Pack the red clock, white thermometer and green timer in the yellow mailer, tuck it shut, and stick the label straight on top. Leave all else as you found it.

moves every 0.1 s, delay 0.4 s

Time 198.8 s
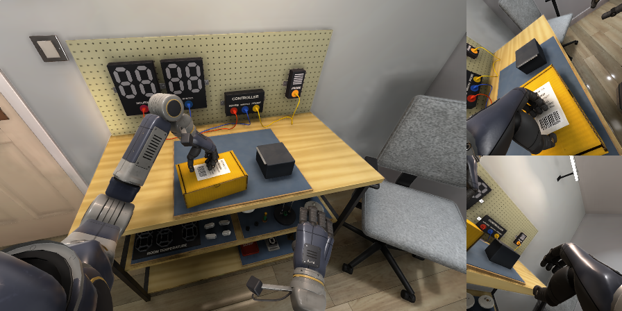C540 R548617319527553581517415550039t515520625i521574625m504574625r487574622l472576609e604618239 L475613366480597490413477457046t516485624i521424625m504422625r487423622l473422609e427603313 E517541

L508496501505500490500i500501500e498508493
L509501502506500489500i500505500e499512489
L508507501505500491500
L506509501503500494500i500504500
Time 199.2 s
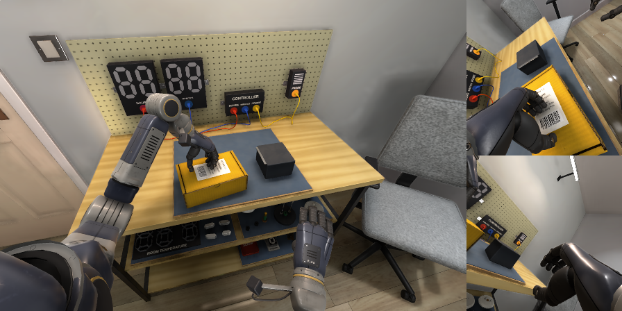C540 R548617319527553580517415550039t515520625i521574625m504574625r487574622l472576609e604618239 L475612366484598492412483456052t515485624i521416625m504422625r487421622l473419609e427604311 E517541

L506502501501500497500
L507492502
L511492503
L514498504
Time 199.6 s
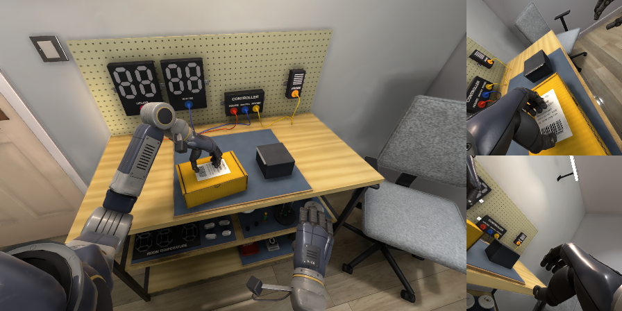C540 R548618319527553580517415550039t515520625i521574625m504574625r487574622l472576609e604618239 L480615368498600499410498456049t515485624i521421625m504422625r487421622l473419609e427610307 E517541

L512505504
L508509503
L504507500
L501502499
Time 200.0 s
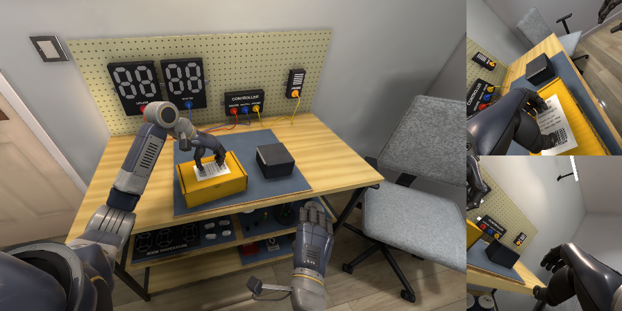C540 R548618319527553580517415550039t515520625i521574625m504574625r487574622l472576609e604618239 L484613369498600499410498456049t515485624i521422625m504421625r487421622l473419609e429608309 E517541

hold
hold
Rt500492500i500508500m500508500r500508500l501506500 L500491499i500499501
Rt500489500i500511500m500510500r500511500l501508500 L500480499
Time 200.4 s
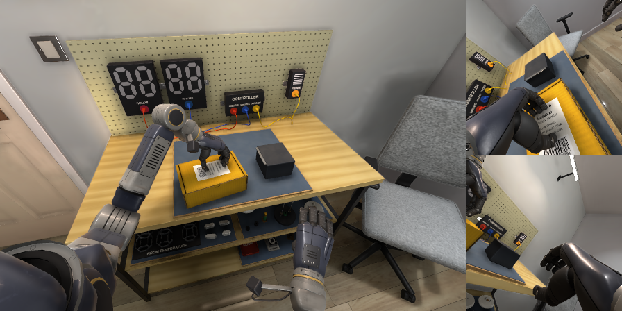C540 R548618319527553581517415550039t515520625i521574625m504574625r487574622l472576609e604618239 L486615371499600499410498456048t515485624i521422625m504422625r487421622l473419609e430609309 E517541

Ri500509500 L499473498500499500500
L497475498500497500500t500504500i500496500m500495500r500495500l500495500
Rl500503500 L487484497500494500500t500505500i500494499m500494500r500494500l500496500
Rl499503500 L476495496500490500500l500496500
L466502495500486499500l500498500e483509484
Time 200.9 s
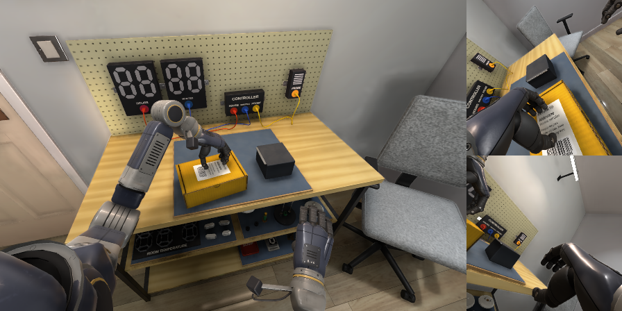C540 R548618318527553580517415550055t515512625i521582626m504582625r487583622l473583609e604618239 L486610370498600499410498456049t515485624i521421626m504422625r487421622l473419609e430605312 E517541

L461504494501484499500l500498500
L459504494501483499500
L460504493501483499500
L460503491501483500500
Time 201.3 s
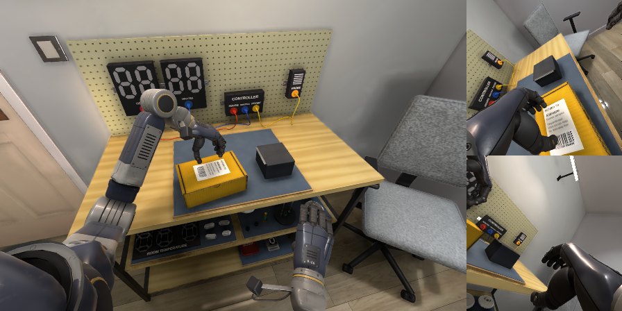C540 R548618318527553580517415550060t515509625i521584625m504584625r487585622l472587609e604618239 L476605369499600499418499443059t515490624i521416625m504416625r487416622l473414609e425606309 E517541

L460501489501483500500
L460498487500483500500
L461496485500484500500
L462495483499484501500
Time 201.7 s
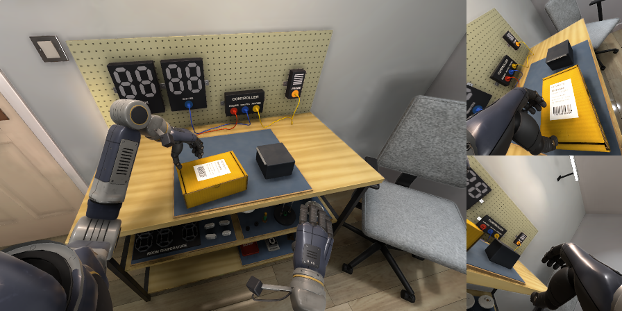C540 R548618319527553580517415550060t515509625i521584625m504584625r487585622l472587609e604618239 L459607366501600501436501423060t515490624i521415625m504416625r487415622l473413609e420612300 E517541

L464495483499484501500e488501487
L471496486499487501500
L479497490499491501500
L490497495
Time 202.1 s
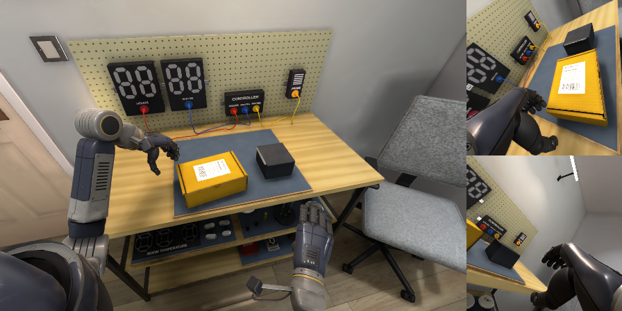C540 R548618319527553580517415550060t515509625i521584625m504584625r487585622l472587609e604618239 L443606361501600501454502411060t515490624i521415625m504416625r487415622l473413609e416615292 E517541

L498499498500499500500
hold
hold
hold
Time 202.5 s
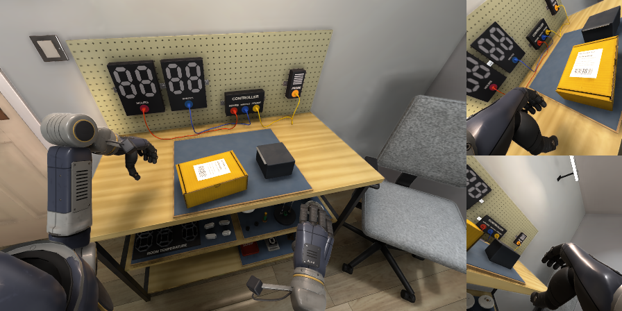C540 R548617319527553580517415550060t515509625i521584625m504584625r487585622l472587609e604618239 L432605356500600500471500404060t515490624i521415625m504416625r487415622l473413609e413615289 E517541

L500499499
R501500499
hold
hold
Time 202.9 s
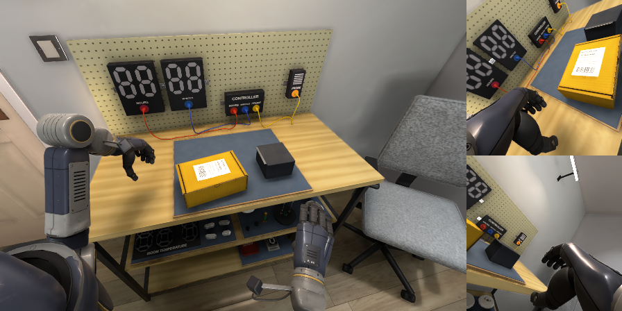C540 R548617319527553580517415550060t515509625i521584625m504584625r487585622l472587609e604618239 L432605356500600500471500404060t515490624i521415625m504416625r487415622l473413609e413615289 E517541

hold
hold
hold
hold
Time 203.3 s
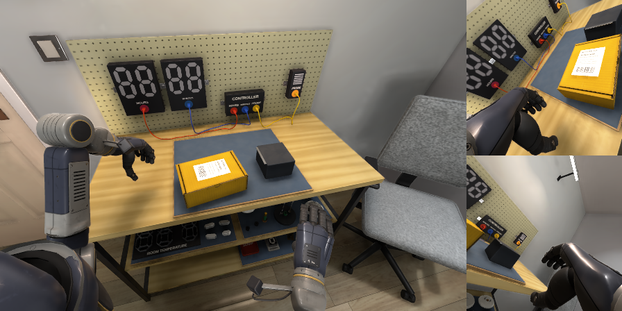C540 R548617319527553580517415550060t515509625i521584625m504584625r487585622l472587609e604618239 L432605356500600500471500404060t515490624i521415625m504416625r487415622l473413609e413615289 E517541

hold
hold
hold
hold
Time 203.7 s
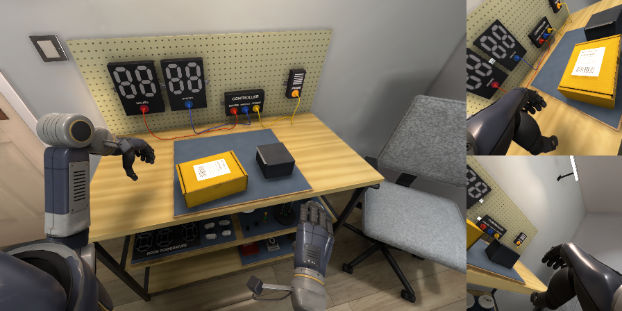C540 R548617319527553580517415550060t515509625i521584625m504584625r487585622l472587609e604618239 L432605356500600500471500404060t515490624i521415625m504416625r487415622l473413609e413615289 E517541

done
